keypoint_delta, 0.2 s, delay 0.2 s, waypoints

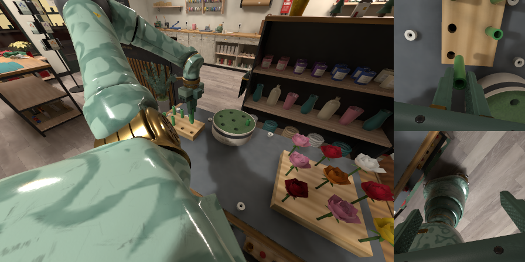R 336 208 -184, 0 100 0, 34 0 -94, 110. L -23 343 518, -1 100 1, 66 0 75, 17. Base. Head 70 43. Camera 511, 0 68 74, 100 0 0

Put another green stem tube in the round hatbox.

R501500501 L602484478498501499505501506 B500500500 E500500
